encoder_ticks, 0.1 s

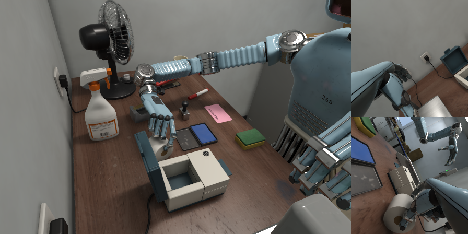R joints 67 46 -34 56 121 -79 -108, 655 -106 63, 36 28 -89, -29 94 18, 31, tips 17 52 128, 16 128 128, 7 70 70, -9 64 59, -22 63 52. L joints 64 86 1 116 79 -98 41, 530 293 354, 0 0 -100, -100 0 0, 108, tips 16 -23 126, 25 -155 127, 6 -155 127, -11 -156 122, -28 -156 103. Torso joints 230. Camera 815 378 572, -32 -72 -62, -93 37 5
2816,2576,1658,2680,3430,1152,823,31,17,52,128,16,128,128,7,70,70,-9,64,59,-22,63,52,2781,3023,2064,3368,2947,929,2511,108,16,-23,126,25,-155,127,6,-155,127,-11,-156,122,-28,-156,103,230

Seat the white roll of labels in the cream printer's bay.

2816,2578,1658,2684,3429,1153,827,16,17,65,128,18,105,126,7,69,67,-10,64,59,-21,62,51,2781,3023,2064,3369,2947,929,2511,108,16,-23,126,25,-155,127,6,-155,127,-11,-156,122,-28,-156,103,230
